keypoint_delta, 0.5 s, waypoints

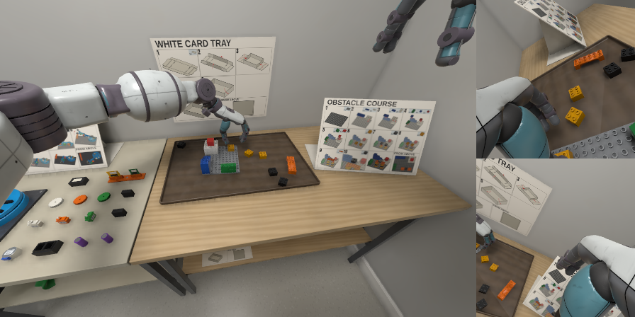R 310 37 346, 0 100 0, 3 0 100, 119, tips 21 -14 152, 30 130 154, 6 130 155. L -16 423 616, 1 100 0, -97 1 -25, 52, tips 21 -22 153, 30 -94 154, 5 -94 154. Base. Head 2 41. Camera 505, 0 66 75, 100 0 0

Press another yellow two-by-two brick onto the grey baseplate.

R501500500t500500500 L561506479509499469484500533t500500500i500500500m500500500 B500499500 E497500
